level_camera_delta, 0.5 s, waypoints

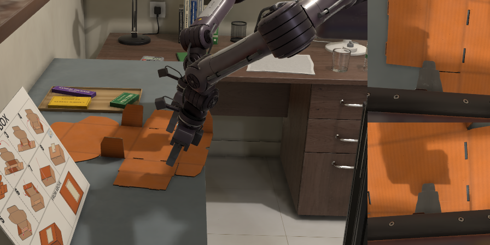R -22 700 1611, -36 93 -7, 16 14 98, 0. L -17 694 1386, -35 93 10, 16 -5 99, 0. Base. Camera 739, 1 39 92, 100 -2 0

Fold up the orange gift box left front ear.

R528530495500500500500 L529529478494500501500 B500500500
